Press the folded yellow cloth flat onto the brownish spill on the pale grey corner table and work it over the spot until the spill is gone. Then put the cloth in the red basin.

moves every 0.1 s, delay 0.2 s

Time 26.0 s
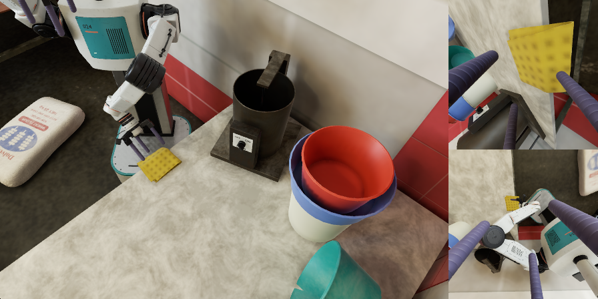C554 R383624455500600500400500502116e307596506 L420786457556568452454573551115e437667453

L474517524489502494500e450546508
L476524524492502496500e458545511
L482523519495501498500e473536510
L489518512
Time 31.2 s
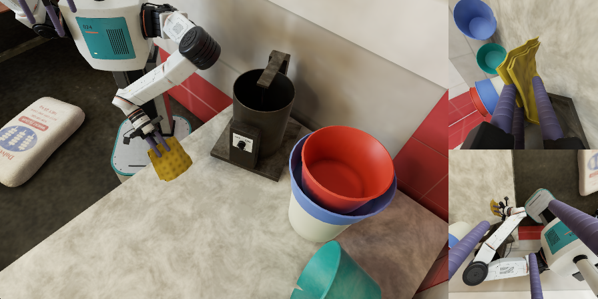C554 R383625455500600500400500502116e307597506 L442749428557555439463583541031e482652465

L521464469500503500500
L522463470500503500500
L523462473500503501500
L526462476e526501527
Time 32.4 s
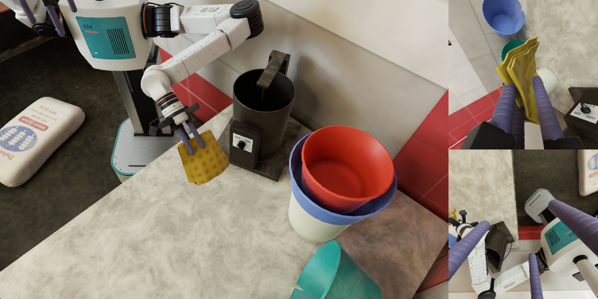C554 R383624455500600500400500502116e307596506 L482699397550558435465582545031e521650503

L539466508499498500500
L540466509499497500500
L540467510500497499500
L540467510500497499500
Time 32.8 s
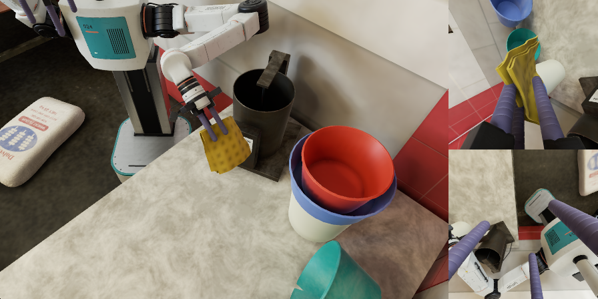C554 R383624455500600500400500502116e307596506 L498685398551558436464582545031e528655515

L540466511
L540467511500498500500
L540468510500497500500
L541469508
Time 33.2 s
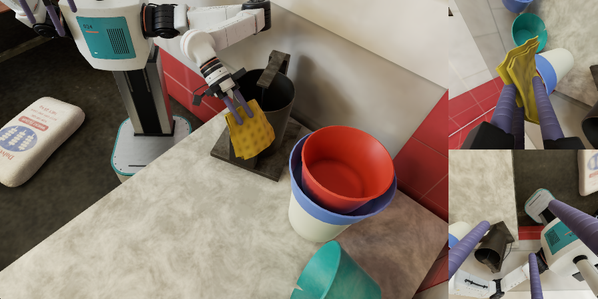C554 R383624455500600500400500502116e307596506 L519669403554557438462582543031e531659523

L544471507500498499500
L546477504500498499500
L547482500499498500500
L549488496500498500500
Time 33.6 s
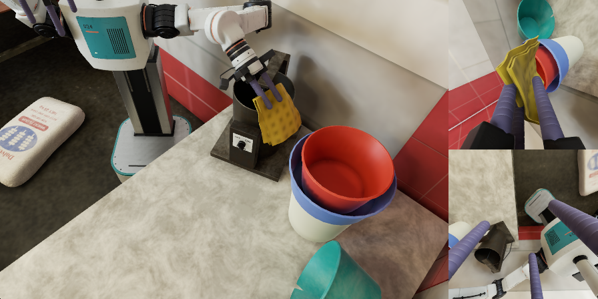C554 R383624455500600500400500502116e307596506 L538657406555558440461581543031e532661527

L550493493
L550498490
L548502488500500500500e497497491
L548503487e496495486
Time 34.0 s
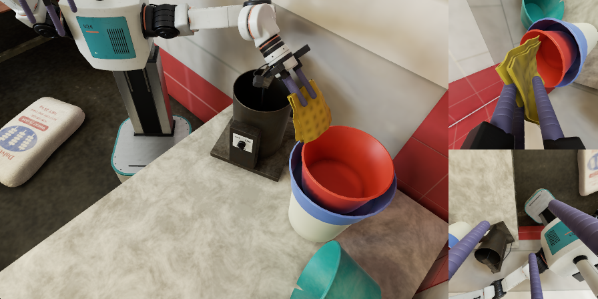C554 R383624455500600500400500502116e307596506 L561653403556559442459581543031e532660527

L546503487
L535502490499500500500
L523501494
L510499497
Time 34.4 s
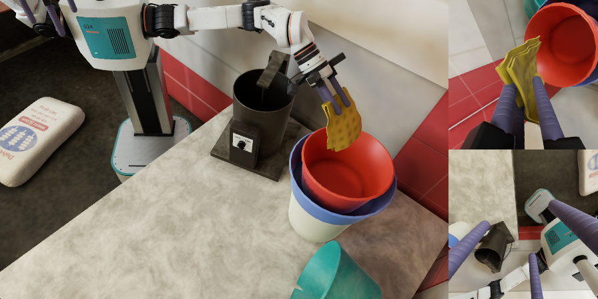C554 R383624455500600500400500502116e307596506 L583656397555560443458580543031e531658522

L501498500500500499500
L498498501
hold
hold
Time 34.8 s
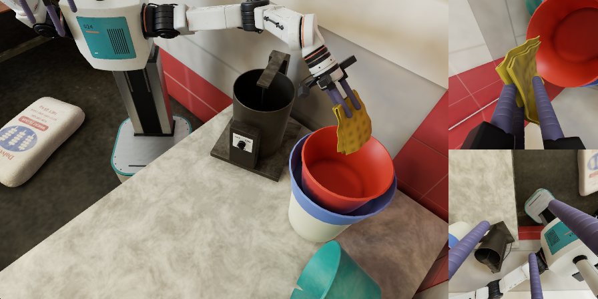C554 R383624455500600500400500502116e307596506 L587656395555560442458580543031e529656520

hold
L497498501
hold
hold
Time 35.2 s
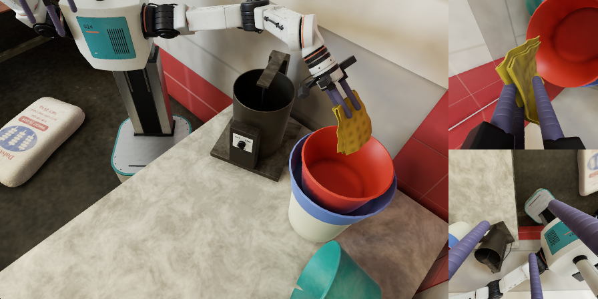C554 R383624455500600500400500502116e307596506 L587656395555560442458580543031e529656520

L498498502
hold
hold
L501507499502500502500
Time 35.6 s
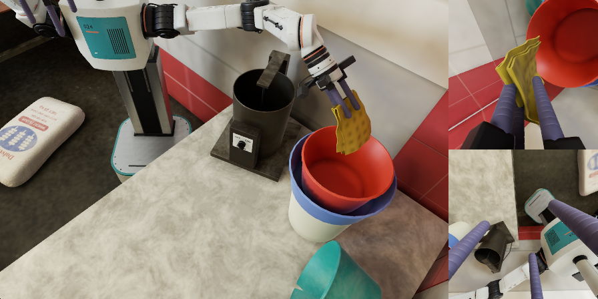C554 R383624455500600500400500502116e307596506 L587656395555560442458580543031e529656520

L503518495504500504500
L506530490506500506500
L508539488508500508500
L508542488509501508500
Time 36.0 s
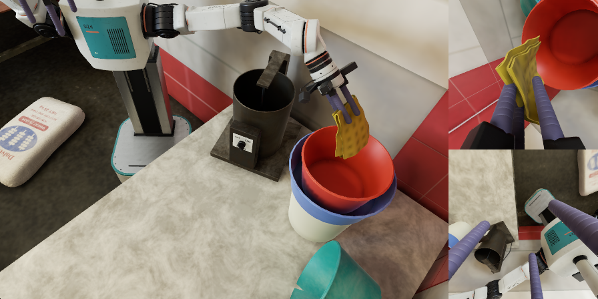C554 R383624455500600500400500502116e307596506 L588662393553565445455576547031e529655518

L507541489508501508500
L506538491506500506500
L504535494504500504500e489511473
L502532496502500502500e495515483
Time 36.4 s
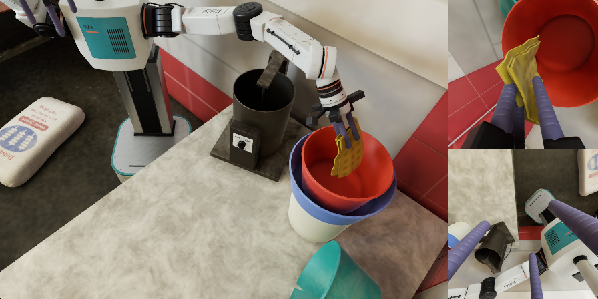C554 R383624455500600500400500502116e307596506 L592681387543578454446563556031e523653504

R499499502 L502530498501500501500
L502527499
L501525500
L500522500
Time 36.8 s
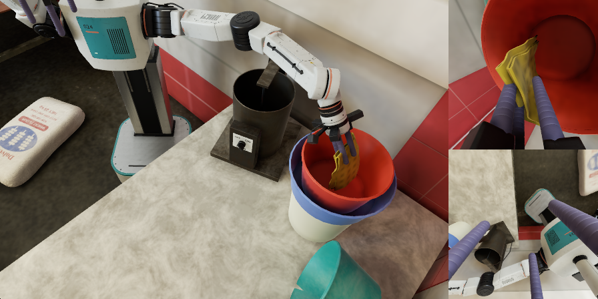C554 R383624455500600500400500502116e307596506 L594696384541581457444559558031e520658497

L500517501500500500539
L499509501
hold
hold
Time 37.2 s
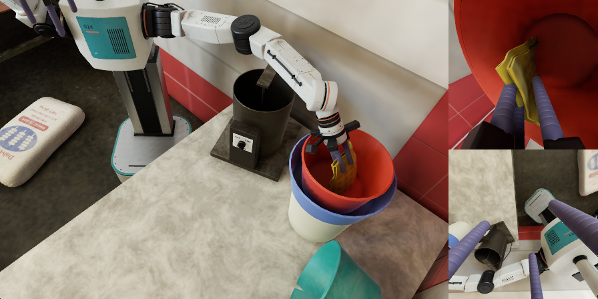C554 R383624455500600500400500502116e307596506 L595705384541581457444559559031e521662497

hold
hold
L498499502500500500530
hold
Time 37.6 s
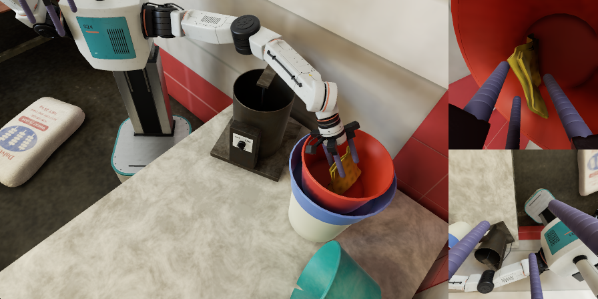C554 R383624455500600500400500502116e307596506 L595706384540581457444559559070e521662497

L499498502
hold
hold
hold
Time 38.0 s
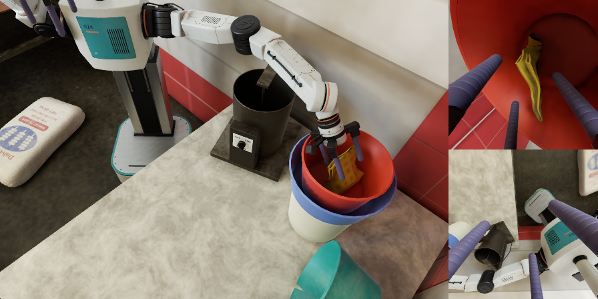C554 R383624455500600500400500502116e307596506 L595706384540581457444559559100e521662497

hold
L498498502
L498497503
hold
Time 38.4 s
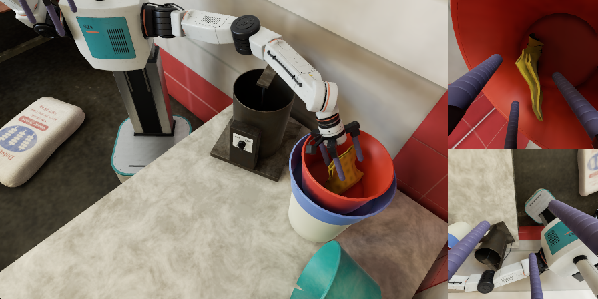C554 R383624455500600500400500502116e307596506 L595706384540581457444559559100e521662497

hold
hold
L495489504
L493480507
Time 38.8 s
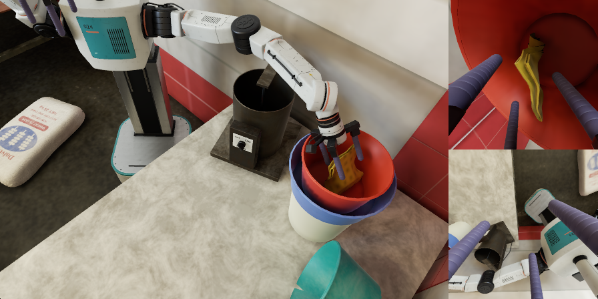C554 R383624455500600500400500502116e307596506 L595706384540581457444559559100e521662497

L491473510
L489470512
L486467515498500498500
L483466517497500496500e513501528
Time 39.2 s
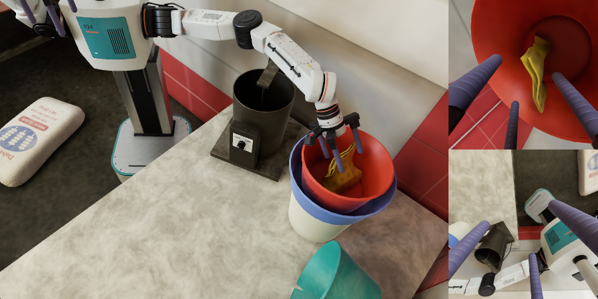C554 R383624455500600500400500502116e307596506 L593699386540581457444559559100e523659501

L482468520496500496500
L481469520494500495500
L480469521494500494500
L477466523494500494500
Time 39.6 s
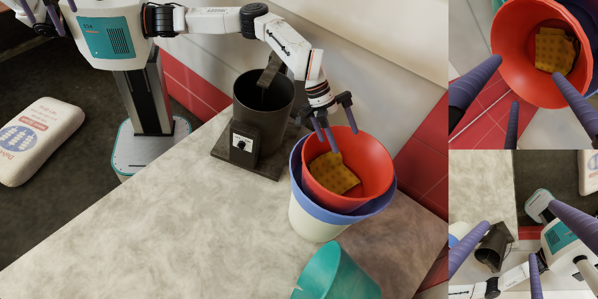C554 R383624455500600500400500502116e307596506 L586685393544577453447564556100e528659514

L478468522494500494500
L483476517495500495500
L490485511497500497500
L496493505
